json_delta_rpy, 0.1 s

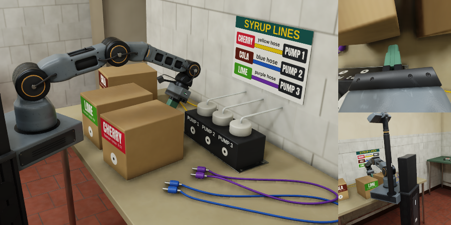R 521 -255 149, -51 18 -84, 35 94 -1, 0. Base. Camera -659 -1114 751, 74 54 -39, 59 -81 0

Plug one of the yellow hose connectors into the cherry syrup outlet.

{"arm": {"position": {"x": -4.1, "y": 0.4, "z": -8.3}, "rotation": {"roll": 0.3, "pitch": 0.8, "yaw": 0.9}}}
